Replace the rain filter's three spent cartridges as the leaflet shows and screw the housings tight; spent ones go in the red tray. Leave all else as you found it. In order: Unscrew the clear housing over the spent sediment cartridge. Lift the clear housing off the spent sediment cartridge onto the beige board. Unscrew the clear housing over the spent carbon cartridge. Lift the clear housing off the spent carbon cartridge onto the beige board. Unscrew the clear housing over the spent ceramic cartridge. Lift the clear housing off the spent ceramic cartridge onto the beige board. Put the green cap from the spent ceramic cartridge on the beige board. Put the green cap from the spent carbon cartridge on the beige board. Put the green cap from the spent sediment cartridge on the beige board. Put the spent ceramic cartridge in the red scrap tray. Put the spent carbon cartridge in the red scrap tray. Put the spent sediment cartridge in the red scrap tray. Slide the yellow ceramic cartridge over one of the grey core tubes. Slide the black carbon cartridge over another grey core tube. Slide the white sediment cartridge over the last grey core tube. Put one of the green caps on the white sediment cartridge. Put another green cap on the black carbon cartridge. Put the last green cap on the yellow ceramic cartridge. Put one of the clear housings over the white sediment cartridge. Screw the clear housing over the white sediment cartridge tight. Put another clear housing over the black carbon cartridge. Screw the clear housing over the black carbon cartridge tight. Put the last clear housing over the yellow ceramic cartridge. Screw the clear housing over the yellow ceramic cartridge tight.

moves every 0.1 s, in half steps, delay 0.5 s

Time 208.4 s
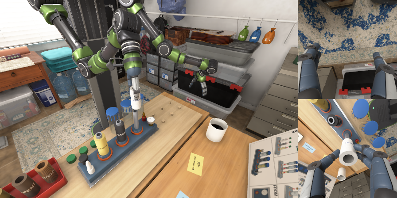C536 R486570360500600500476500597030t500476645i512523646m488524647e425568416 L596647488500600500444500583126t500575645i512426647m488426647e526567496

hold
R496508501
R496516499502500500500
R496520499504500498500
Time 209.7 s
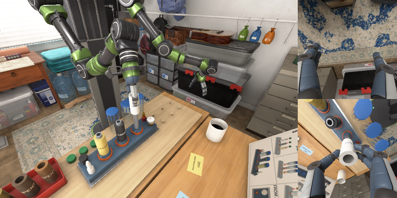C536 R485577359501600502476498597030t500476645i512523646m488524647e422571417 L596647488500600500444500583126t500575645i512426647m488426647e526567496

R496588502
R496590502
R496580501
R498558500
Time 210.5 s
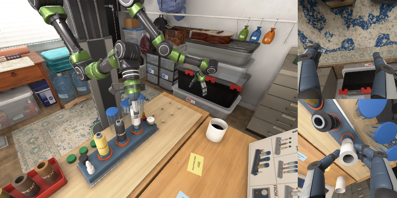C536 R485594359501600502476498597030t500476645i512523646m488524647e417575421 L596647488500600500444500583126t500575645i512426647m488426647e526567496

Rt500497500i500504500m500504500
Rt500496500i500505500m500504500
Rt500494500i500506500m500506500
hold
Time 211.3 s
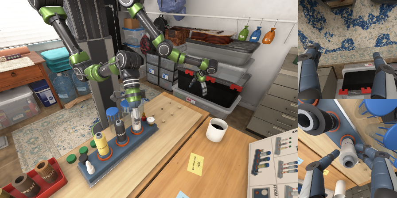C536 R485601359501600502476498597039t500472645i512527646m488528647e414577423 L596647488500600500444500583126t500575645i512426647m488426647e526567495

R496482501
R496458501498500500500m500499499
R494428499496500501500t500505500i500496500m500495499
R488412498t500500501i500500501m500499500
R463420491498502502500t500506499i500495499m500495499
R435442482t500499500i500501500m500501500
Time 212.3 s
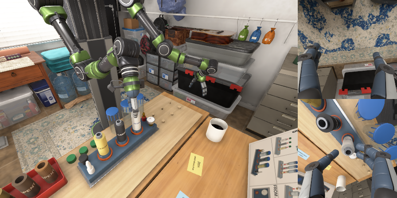C536 R484588359501600500476500597043t500470646i512530647m488529646e417575421 L596647488500600500444500583126t500575645i512426647m488426647e526567495

R389536468
R393546469500502500500
R404562472500504500500
R416580476
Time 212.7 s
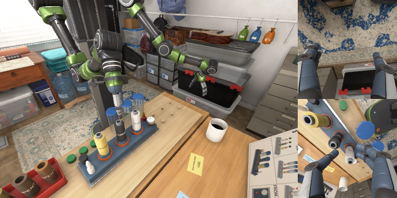C536 R468584354500600500477500597043t500469645i512530647m488530646e411577419 L596647488500600500444500583126t500575645i512426647m488426647e526567495

R440596486498504500500
R461606491
R479598497
R492584499500502500500
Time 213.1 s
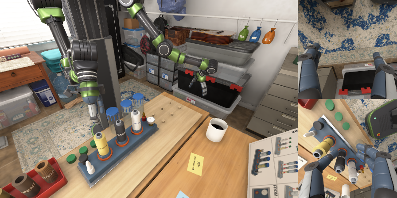C536 R448591348501600500479500598044t500469645i512530646m488530646e399582422 L596647488500600500444500583126t500575645i512426647m488426647e526567495

R498560500
R498542500
R498526500
R498516502
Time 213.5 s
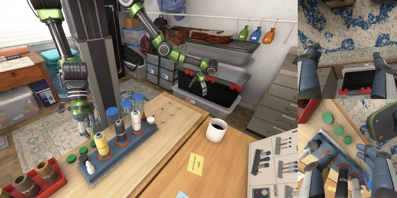C536 R438608345500600500481500598044t500469645i512530646m488530646e390585429 L596647488500600500444500583126t500575645i512426647m488426647e526567496

R498508500
hold
hold
hold
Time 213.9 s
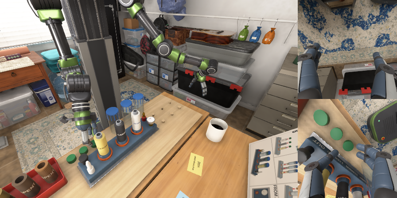C536 R438618345500600500482500598044t500469645i512530646m488530646e388586432 L596647488500600500444500583126t500575645i512426647m488426647e526567495

R498512502
R498524502
R496532502
R498532500t500504500i500496500m500496500
R498524500500502500500t500505500i500495500
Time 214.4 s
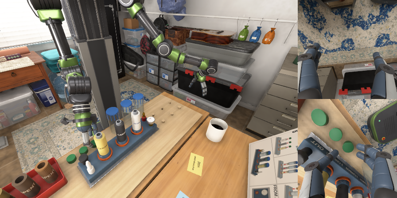C536 R438620345500600500482500598044t500469645i512530646m488530646e388587433 L596647488500600500444500583126t500575645i512426647m488426647e526567495

R498518500m500496500
Rt500505500i500495500m500496500
Rt500505500i500495500m500496500
Rm500496500
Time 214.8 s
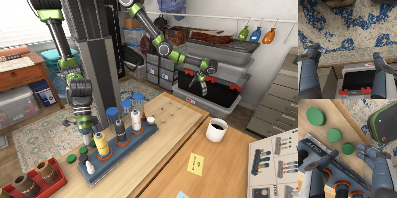C536 R438624346500600500482500598043t500470645i512530646m488529646e387587434 L596647488500600500444500583126t500575645i512426647m488426647e526567495

Rt500505500i500495500m500496500
Rt500499500i500501500m500499500
R498500500t500503499i500498499m500499500
R498484500t500506498i500495499m500496499
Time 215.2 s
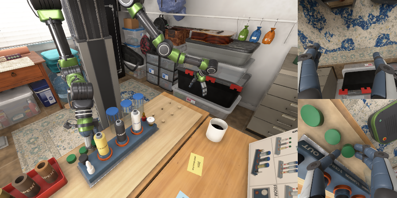C536 R438626346500600500483500598032t500475645i512524646m488525646e387587434 L596647488500600500444500583126t500575645i512426647m488426647e526567495

R498460500t500510497i500493498m500494498
R498426500t500508497
R498402500t500508497i500493498m500493498
R502386502t500508498
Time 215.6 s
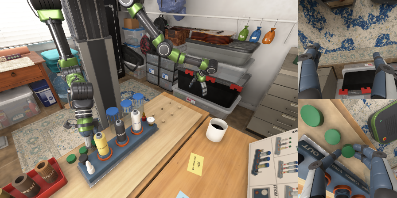C536 R438626346500600500483500598029t500477646i512523647m488523647e387587434 L596647488500600500444500583126t500575645i512426647m488426647e526567495

R509384505
R530390510t500507498
R550402516
R575422523
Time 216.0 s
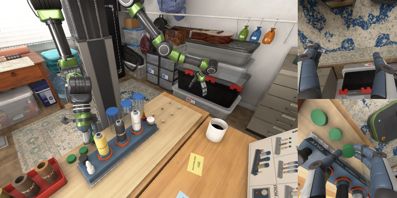C536 R438615346500600500483500598026t500479645i512522646m488523646e389586432 L596647488500600500444500583126t500575645i512426647m488426647e526567495

R592444528
R605462533
R609474534
R611478534
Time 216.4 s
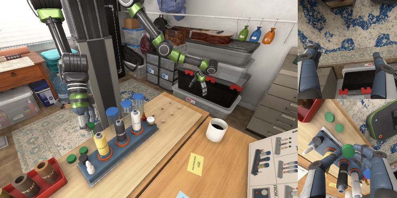C536 R441596347500600500483500598026t500479645i512522646m488523646e393584427 L596647488500600500444500583126t500575645i512426647m488426647e526567495

R609482532
R594486528
R578494524
R553500517
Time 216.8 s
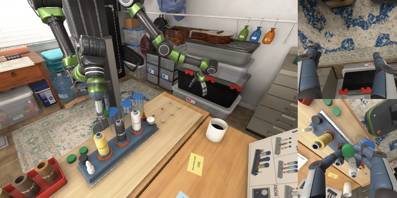C536 R459586352500600500483500598026t500479645i512522646m488523646e403580421 L596647488500600500444500583126t500575645i512426647m488426647e526567495

R534504512
R517506508
R509506505
R502504502
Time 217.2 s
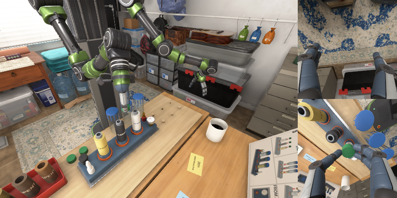C536 R478583357500600500483500598026t500479645i512522646m488523646e415575419 L596647488500600500444500583126t500575645i512426647m488426647e526567495

R500502500
hold
hold
hold
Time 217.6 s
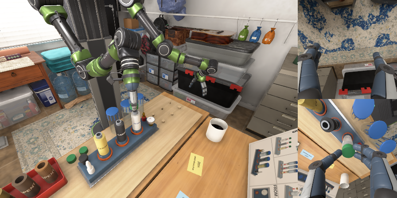C536 R485583360500600500483500598026t500479645i512522646m488523646e420573420 L596647488500600500444500583126t500575645i512426647m488426647e526567496

R496510501
R496516499
R496522499
R498520498
R498518500
R498514500
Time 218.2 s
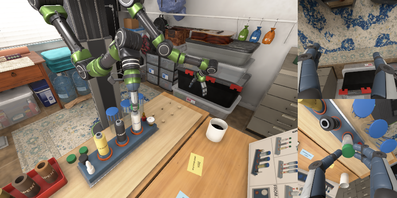C536 R485584359500600500483500598026t500479645i512522646m488523646e420573420 L596647488500600500444500583126t500575645i512426647m488426647e526567496

R496510501
R496506501
hold
hold
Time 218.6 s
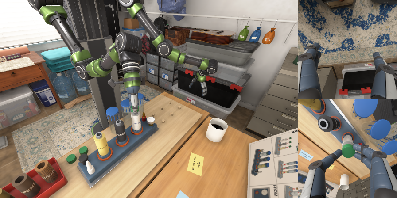C536 R485587359500600500483500598026t500479645i512522646m488523646e419573420 L596647488500600500444500583126t500575645i512426647m488426647e526567496

R498510500
R498516502t500505499i500495499m500495499
R496514502t500502500i500498500m500498500
R496508501t500499500i500501500m500501500
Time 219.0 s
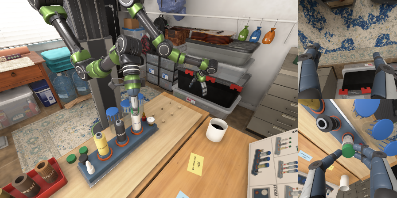C536 R485589359500600500483500598026t500479645i512522646m488523646e419574420 L596647488500600500444500583126t500575645i512426647m488426647e526567496

Rt500498500i500502500m500502500
Rt500497500i500504500m500504500
R498502500t500496500i500505500m500505500
Rt500493500i500506500m500506500
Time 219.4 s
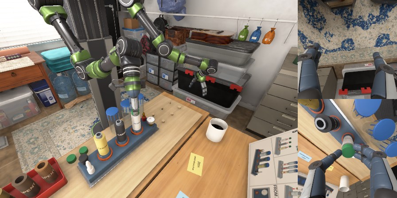C536 R485590359500600500483500598027t500478645i512522647m488523646e418574421 L596647488500600500444500583126t500575645i512426647m488426647e526567495

Rm500504500
hold
hold
Rt500499500
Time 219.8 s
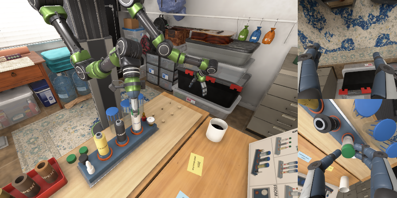C536 R485591359500600500483500598032t500476645i512525647m488525646e418574421 L596647488500600500444500583126t500575645i512426647m488426647e526567495

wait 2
R496484501
R494468499
R475460491
R449468482
R418484470
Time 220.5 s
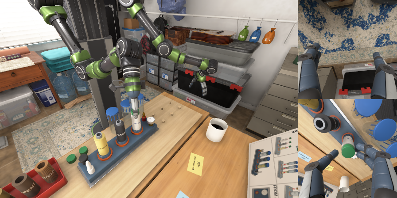C536 R485591359500600500483500598044t500469645i512530647m488530646e418574421 L596647488500600500444500583126t500575645i512426647m488426647e526567496

R396500461
R383510454
R381514455
R383516454
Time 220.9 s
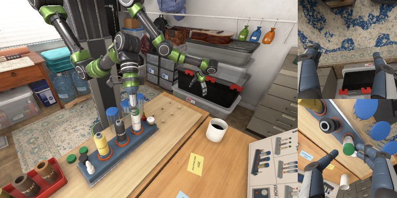C536 R483585358500600500482500598044t500469645i512530647m488530646e419573420 L596647488500600500444500583126t500575645i512426647m488426647e526567496

R385518456
R385522456
R387532456
R398552461
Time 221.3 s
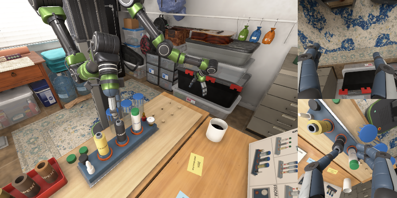C536 R465585351501600500483500598044t500469645i512530647m488530646e410577419 L596647488500600500444500583126t500575645i512426647m488426647e526567496

R415574467
R441598479
R464608488
R483604496
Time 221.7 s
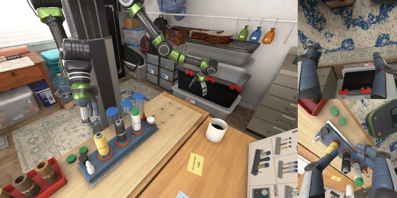C536 R444588343500600500482500598044t500469645i512530647m488530646e400580419 L596647488500600500444500583126t500575645i512426647m488426647e526567496

R494588499
R498566500498502500500
R498546500
R498528500
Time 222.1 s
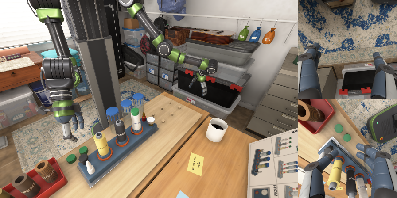C536 R430602337500600501483499598044t500469645i512530647m488530646e391584423 L596647488500600500444500583126t500575645i512426647m488426647e526567496

R496516501
hold
hold
R498502502
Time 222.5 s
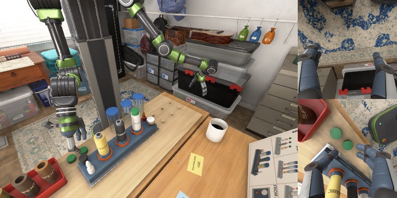C536 R429618336500600500483500599044t500469645i512530647m488530646e388586428 L596647488500600500444500583126t500575645i512426647m488426647e526567495

hold
hold
hold
hold
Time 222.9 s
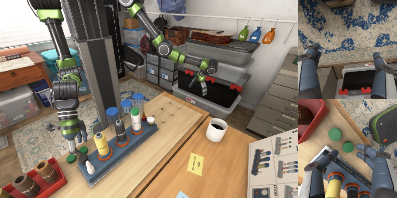C536 R429620336500600500483500599044t500469645i512530647m488530646e387586429 L596647488500600500444500583126t500575645i512426647m488426647e526567495

R498512500
R500524500
R500532500
R498532500t500504500i500495500m500496500
R498526500t500505500m500495500
R498518500t500505500i500495500
R498510500t500505500i500495500m500495500
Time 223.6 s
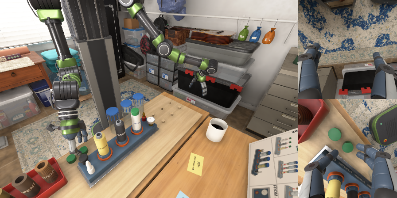C536 R429620337500600500483500599044t500469645i512530647m488530646e387586429 L596647488500600500444500583126t500575645i512426647m488426647e526567495

Rt500505500i500495500m500495500
Rt500505500i500495500m500495500
Rt500502500i500498500m500495500
Rm500499500
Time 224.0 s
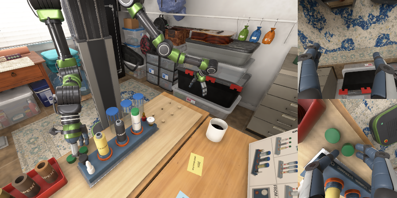C536 R429625337500600500483500599038t500472645i512527647m488527646e387586430 L596647488500600500444500583126t500575645i512426647m488426647e526567495

R498498500t500505498i500496498m500498499
R498480500t500508497i500494498m500496498
R498456500t500509497i500493498m500494498
R498424500i500493498
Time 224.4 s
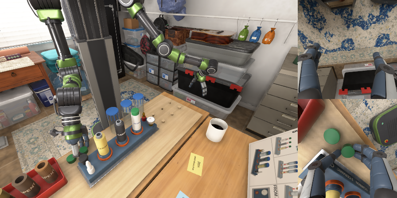C536 R429626337500600500483500599029t500477646i512522647m488522647e387586430 L596647488500600500444500583126t500575645i512426647m488426647e526567495

R500400502m500493498
R510386503
R525384507
R548394510
